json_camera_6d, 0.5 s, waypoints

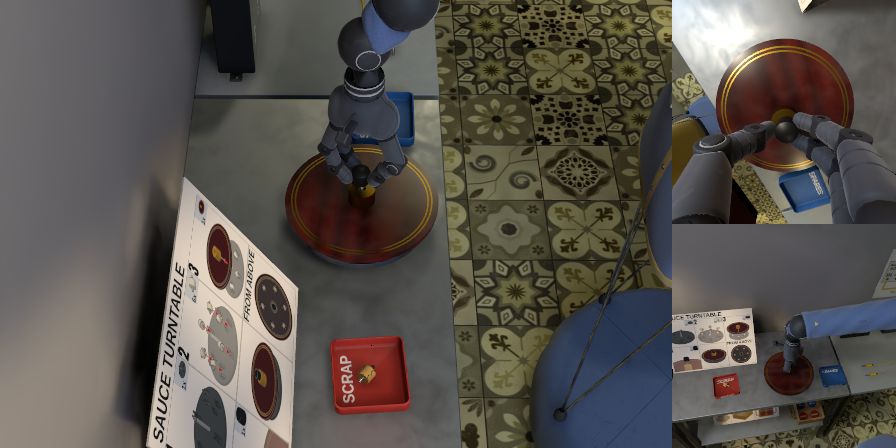R 43 -82 1771, 1 64 76, -88 -36 31, 18, tips 0 -21 176, 15 21 177, -15 20 177. Base. Camera 1422, -1 -64 -77
{"arm": {"position": [0.043, -0.082, 1.771], "rotation": [-0.476, 0.674, -0.564, -0.879, -0.360, 0.312], "gripper": 0.018, "thumb": [0.000, -0.021, 0.176], "index": [0.015, 0.021, 0.177], "middle": [-0.015, 0.020, 0.177]}, "base": [0.000, 0.000, 0.000]}

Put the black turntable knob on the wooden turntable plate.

{"arm": {"position": [0.041, -0.076, 1.772], "rotation": [-0.476, 0.675, -0.564, -0.879, -0.360, 0.312], "gripper": 0.003, "thumb": [0.000, 0.007, 0.163], "index": [0.015, -0.002, 0.169], "middle": [-0.015, -0.003, 0.168]}, "base": [0.000, 0.000, 0.000]}
